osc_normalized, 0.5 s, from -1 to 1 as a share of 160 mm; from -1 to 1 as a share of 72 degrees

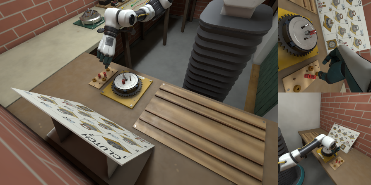R 514 -478 101, 24 -34 -91, 82 57 0, 12, tips 15 28 125, 15 66 125, 6 43 74, -10 40 66, -22 39 59. Base. Camera 917 -10 558, -53 -37 -76, -51 86 -6

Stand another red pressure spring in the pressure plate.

[-0.028, -0.135, -0.211, 0.000, -0.001, -0.050, 0.75, 0.000, 0.000, 0.000, 0.000, 0.000, 0.000, 0.000, 0.000, 0.000, 0.000, 0.000, 0.000, 0.000, 0.000, 0.000, 0.000, 0.000, 0.000]
